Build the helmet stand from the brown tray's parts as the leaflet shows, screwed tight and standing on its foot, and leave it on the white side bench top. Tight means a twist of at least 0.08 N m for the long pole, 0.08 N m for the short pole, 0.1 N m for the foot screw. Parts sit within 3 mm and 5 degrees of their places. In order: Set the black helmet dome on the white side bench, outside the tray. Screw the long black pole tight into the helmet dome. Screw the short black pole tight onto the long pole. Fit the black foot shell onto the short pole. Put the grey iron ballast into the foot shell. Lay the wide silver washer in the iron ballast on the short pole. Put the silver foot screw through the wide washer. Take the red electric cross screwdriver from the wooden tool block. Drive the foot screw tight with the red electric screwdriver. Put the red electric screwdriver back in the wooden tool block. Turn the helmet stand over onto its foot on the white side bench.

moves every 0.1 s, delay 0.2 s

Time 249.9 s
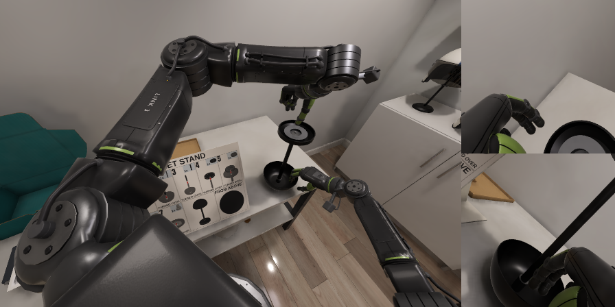C547 R570647347477593530443463573030t515525625i524569625m506569625r490540566l479539560e591604242 L550574366498599511512511401058t515489625i524416625m506417626r490459566l479461559e477531339 E537546

R521482471500495500500 L456502523500511506500
R528492461500492501500 L456503522500511506500e456504499
R532497455500491501500 L457503522499512506500
R532497455500490501500 L457502522499512505500
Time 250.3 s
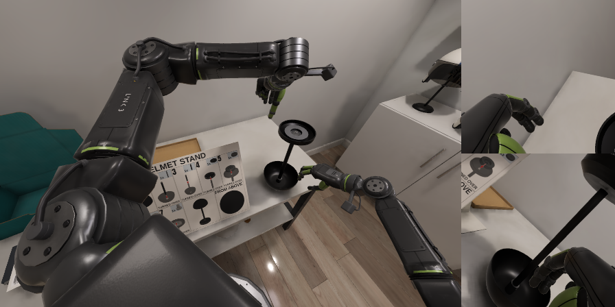C547 R577637339477593529440463571035t515522625i524572625m506572625r490540566l479539560e599602234 L532575376493599511496511401062t515492625i524415625m506415626r490459566l479461559e457533341 E537546

R532498455500490500500 L456502522500512505500
R532498455500490500500e516492477 L456503523500512506500
R532498455499490501500 L457503523500511506500
R534498454499490501500 L456503523500511505500
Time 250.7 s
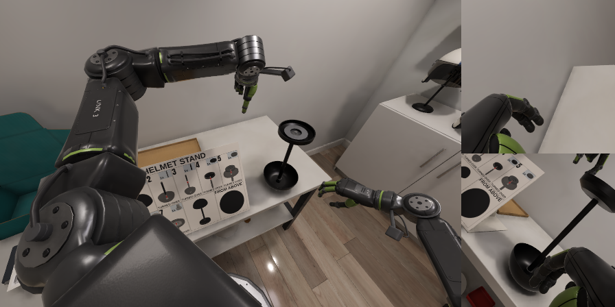C547 R590636321473593526431463562035t515522625i524572625m506572625r490540566l479539560e606601222 L512576386487598512478509403062t515492625i524415625m506415626r490459566l479461559e438537339 E537546

R533499454500490501500 L456503522500512505500
R532498455500490500500 L457502522500512506500
R532498456500490500500 L457502522500511506500e481505490
R532498457500491501500 L458502522500511505500e483502490
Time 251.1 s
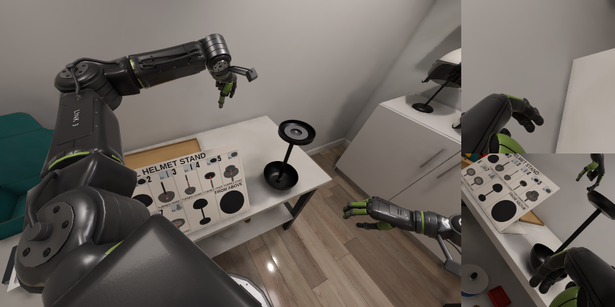C547 R604636301469593521423462552035t515522625i524572625m506572625r490540566l479539560e612598212 L493578397481597514461506408062t515492625i524415625m506415626r490459566l479461559e424542334 E537546

R526498463499492501500 L465501518500510504500e487503492
R520498472499494500500 L474501513500507504500
R511499484 L486500507500504502500
R504499494500499500500
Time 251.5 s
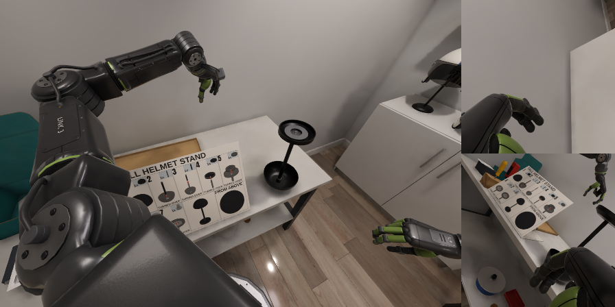C547 R617635284466592517417462541035t515522625i524572625m506572625r490540566l479539560e616594207 L476579406476596517446501416062t515492625i524415625m506415626r490459566l479461559e416543330 E537546

hold
L500499498
hold
hold
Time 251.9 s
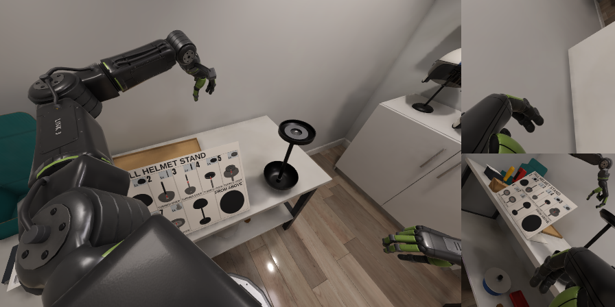C547 R620635280466593516416462539035t515522625i524572625m506572625r490540566l479539560e616593206 L472580408475595518443500418062t515492625i524415625m506415626r490459566l479461559e415544329 E537546

R499500499
hold
R499500499
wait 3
B501497505
B503493513
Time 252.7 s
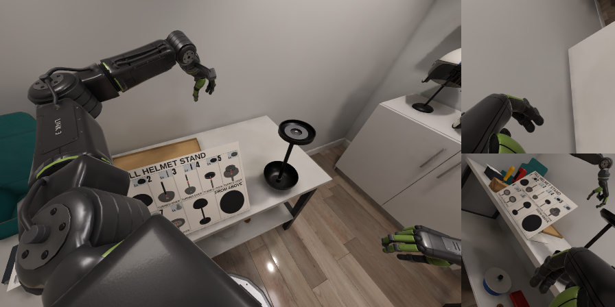C547 R620635280466593516416462539035t515522625i524572625m506572625r490540566l479539560e616593206 L472580408475595518443500418062t515492625i524415625m506415626r490459566l479461559e415544329 E537546

B506488522
B509482531
L502498498 B511477540
B513473548
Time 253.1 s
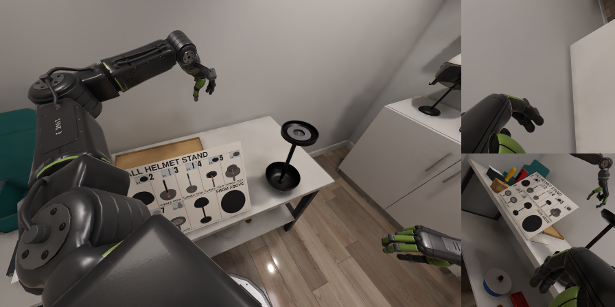C547 R620635280466593516416463539035t515522625i524572625m506572625r490540566l479539560e617593206 L472580408475595518443500418062t515492625i524415625m506415626r490459566l479461559e416544329 E537546

B515470555
B517466561
B520463568
B521460573
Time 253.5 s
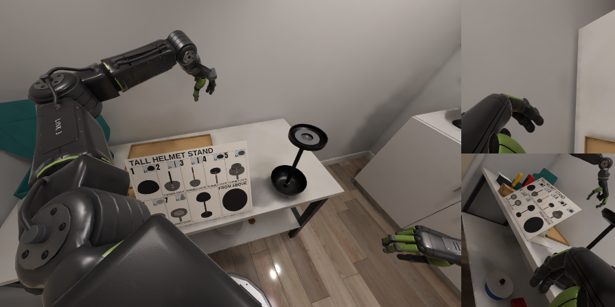C547 R620635280466593516416462539035t515522625i524572625m506572625r490540566l479539560e616593206 L472580408475595518443500418062t515492625i524415625m506415626r490459566l479461559e415544329 E537546

B522458578
B523456581
B524455582
B525454583
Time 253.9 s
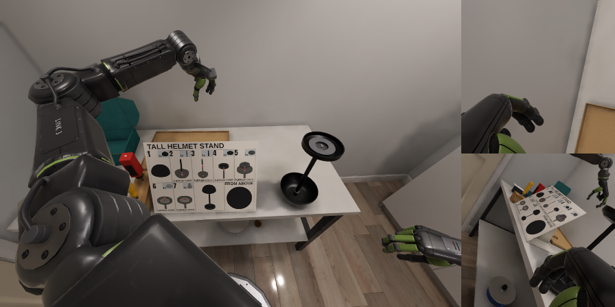C547 R620635280466593516416462539035t515522625i524572625m506572625r490540566l479539560e617593206 L472580408475595518443500418062t515492625i524415625m506415626r490459566l479461559e415544329 E537546

B525455582
B524456581
B523457580
B522459575
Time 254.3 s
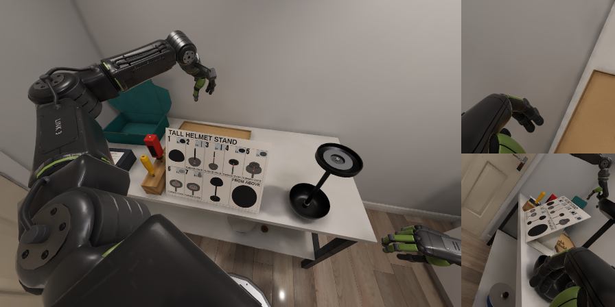C547 R620635281466593516416462539035t515522625i524572625m506572625r490540566l479539560e616593207 L472580409475595518443500418062t515492625i524415625m506415626r490459566l479461559e415544330 E537546

B520461571
B519463567
B517467561
B515470554
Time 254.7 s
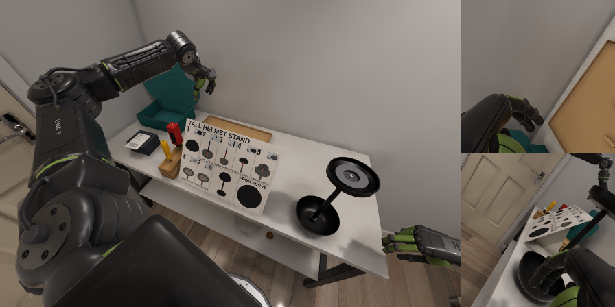C547 R620635280466593516416462539035t515522625i524572625m506572625r490540566l479539560e616593206 L472580408475595518443500418062t515492625i524415625m506415626r490459566l479461559e414544329 E537546

B513474546
B511479538
B508485528
B505489520
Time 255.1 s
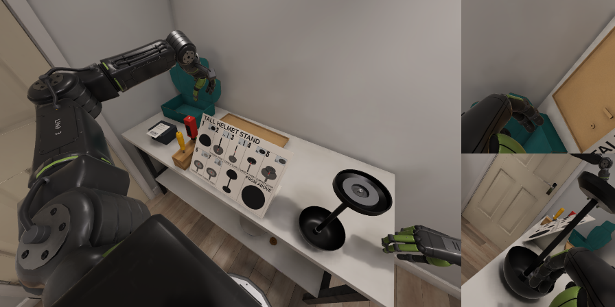C547 R620635280466593516416462539035t515522625i524572625m506572625r490540566l479539560e616593206 L472580408475595518443500418062t515492625i524415625m506415626r490459566l479461559e414544329 E537546

B502494511
hold
hold
hold
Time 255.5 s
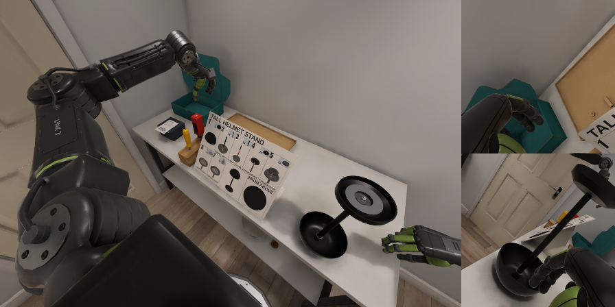C547 R619635280466593516416462539035t515522625i524572625m506572625r490540566l479539560e616593206 L472580408475595518443500418062t515492625i524415625m506415626r490459566l479461559e414544329 E537546

hold
hold
hold
hold
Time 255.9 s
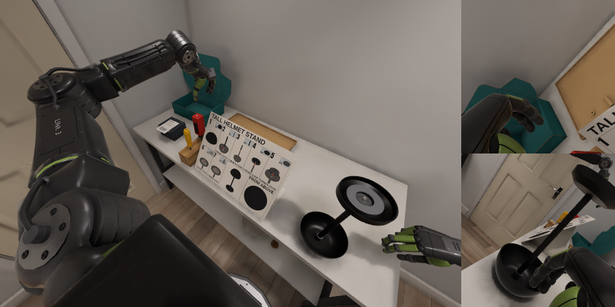C547 R620635280466593516416462539035t515522625i524572625m506572625r490540566l479539560e616593206 L472580408475595518443500418062t515492625i524415625m506415626r490459566l479461559e415544329 E537546

hold
hold
hold
R490502504 L492507504
R480505509 L484516510500501500500
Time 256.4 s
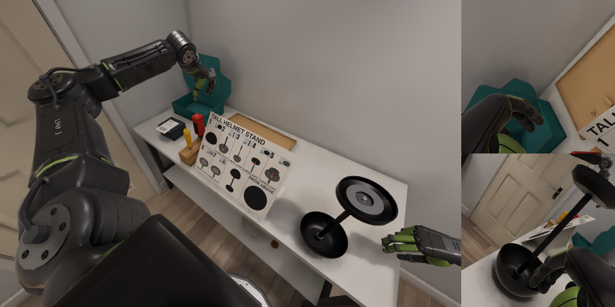C547 R620635280466593516416462539035t515522625i524572625m506572625r490540566l479539560e616593206 L472580408475595518443500418062t515492625i524415625m506415626r490459566l479461559e415544329 E537546

R470507513 L476524516
R465508517 L474527518500501500500
R464509517 L479529514
R467509515500500500500 L487529508
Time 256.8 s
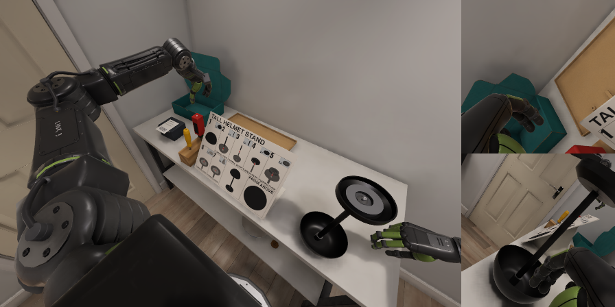C547 R612637284466593516416462539035t515522625i524572625m506572625r490540566l479539560e614596206 L466586413475595517443500418062t515492625i524415625m506415626r490459566l479461559e413546328 E537546

R478512509 L494527502
R490514504 L499522499
R497510500 L501512498
L501503498
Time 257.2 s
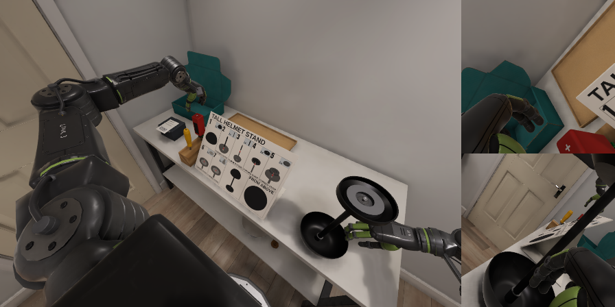C547 R599642290466593515416463539035t515522625i524572625m506572625r490540566l479539560e611601207 L460599417475595517442500418062t515492625i524415625m506415626r490459566l479461559e413549328 E537546

hold
hold
hold
hold
R501499498
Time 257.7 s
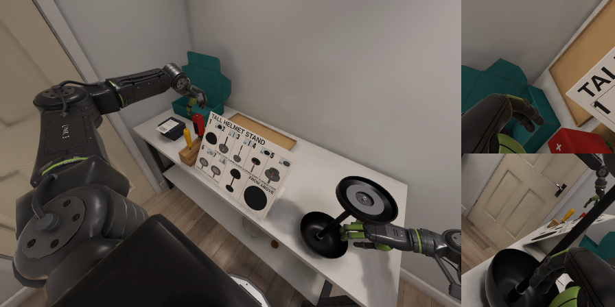C547 R598645291466593516416463539035t515522625i524572625m506572625r490540566l479539560e610602208 L460603417475595518442500418062t515492625i524415625m506415626r490459566l479461559e413550328 E537546

L501498499
R501499499
hold
hold
hold
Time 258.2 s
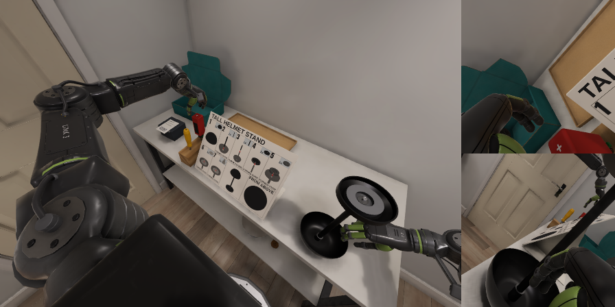C547 R599645291466593516416463539035t515522625i524572625m506572625r490540566l479539560e610602208 L460603417475595518442500418062t515492625i524415625m506415626r490459566l479461559e413550328 E537546

R502507497 L501508498500501500500
R504516497 L501518498
R503518498 L501522498
R500515499 L501520499
R497513500 L500518499
